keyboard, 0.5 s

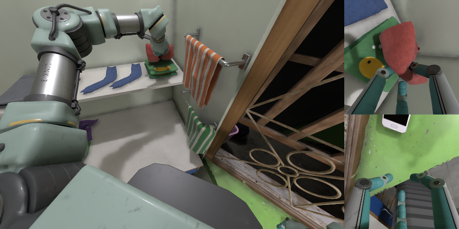R 415 652 -56, 0 100 0, -66 0 -75, 44, tips 0 -30 146, 26 15 146, -26 15 147. L -63 253 701, -2 70 71, -23 -69 68, 4, tips 0 20 146, 6 1 148, -3 0 148. Base. Head 22 48. Camera 1539, 0 75 67, 100 0 0

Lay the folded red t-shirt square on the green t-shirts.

L> d6 f24 s18 i2 j1 z21
